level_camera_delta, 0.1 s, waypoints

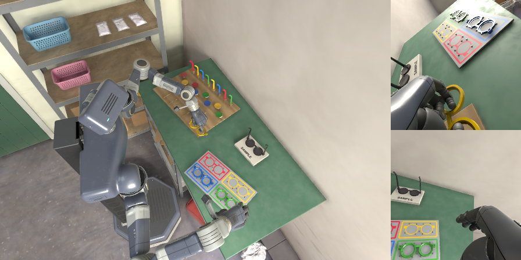R 128 966 266, -10 92 38, 95 -3 32, 96, tips 15 -12 123, 21 106 124, 4 106 125, -13 107 122, -28 104 102. L 16 1223 826, 0 100 0, -62 -1 78, 13, tips 17 -27 107, 18 -66 108, 6 -44 66, -10 -42 59, -21 -41 53. Base. Camera 1274, 0 83 55, 100 0 0

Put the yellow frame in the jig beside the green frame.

R500500499500500500500 L576501376499496500487t500497499i501505498m500500499r500500500l500499499 B500500500
